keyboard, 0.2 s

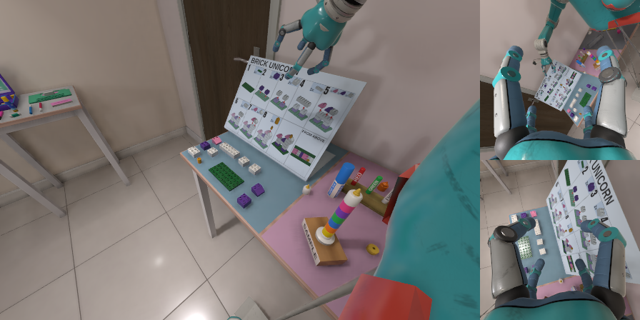R 136 98 477, -27 75 61, 88 45 -17, 88, tips 0 -54 123, 48 0 123, 0 48 123, -48 0 123. L -253 -104 128, 92 28 27, 25 12 -96, 126, tips 0 73 123, 73 0 123, 0 -73 123, -73 0 123. Base. Head -42 42. Camera 454, 0 67 74, 100 0 0

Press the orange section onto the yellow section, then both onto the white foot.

R> d41 f15 s14 k4 q1 l3 x17 thumb 0 6 0 index -7 0 0 middle 0 -7 0 ring 7 0 0
